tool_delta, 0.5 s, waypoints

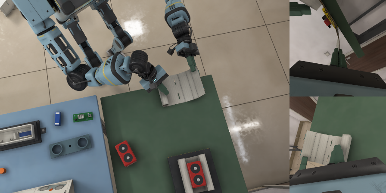R 86 1171 387, 55 76 -34, -75 28 -60, 0. L 218 1187 500, 25 -1 -97, 72 67 18, 1. Camera 1227, 0 95 30, 100 0 0

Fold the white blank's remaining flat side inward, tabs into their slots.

R497503504499499500500 L503459500500501611499
